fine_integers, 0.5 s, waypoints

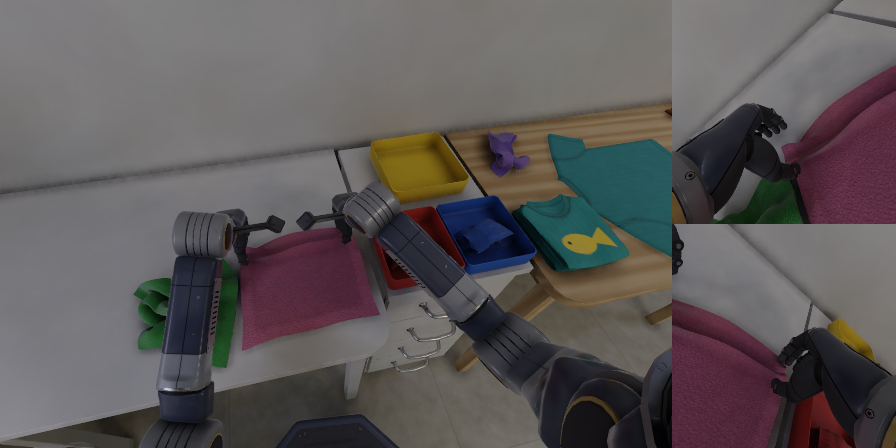R 538 -66 798, 2 0 -100, 99 11 2, 29, tips 15 24 124, 21 67 125, 4 70 125, -13 64 122, -28 67 109. L 518 155 797, 2 0 -100, -99 -11 -2, 61, tips 15 -11 125, 21 -86 125, 4 -86 125, -13 -87 122, -28 -89 109. Base. Head -6 52. Camera 109 -7 1371, 62 -6 -78, -10 -100 0
53778,-6572,79762,20846,23308,272,2890,1541,2415,12377,2072,6659,12500,424,6951,12507,-1270,6429,12160,-2753,6655,10928,51809,15497,79657,-23279,20850,-257,6063,1510,-1055,12477,2113,-8590,12548,418,-8647,12525,-1251,-8692,12160,-2803,-8904,10921,0,0,0,-977,8992

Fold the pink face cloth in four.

46341,-7371,80261,20850,23292,316,6398,1541,715,12377,2072,8659,12500,421,8646,12514,-1270,8629,12160,-2729,8861,10925,44404,15060,80265,-23269,20853,-255,6334,1518,-744,12444,2117,-8595,12545,437,-8727,12498,-1246,-8697,12156,-2796,-8922,10915,-9,4,-1,-973,8991
